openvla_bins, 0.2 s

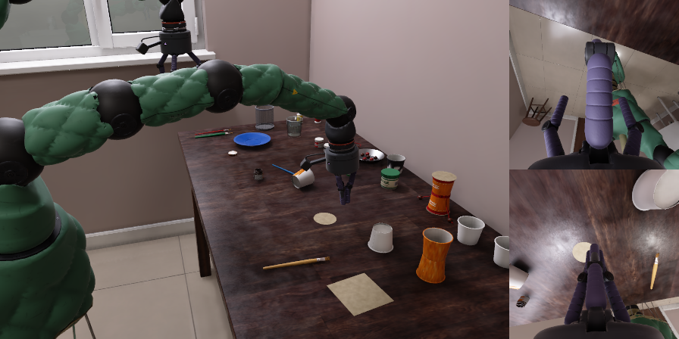R 238 79 1112, 14 90 41, 45 31 -84, 2. L -207 -233 1166, 2 91 42, 86 19 -47, 102. Camera 624, -3 -91 -42

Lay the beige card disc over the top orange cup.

122 140 144 128 128 128 0 128 128 128 128 128 128 255
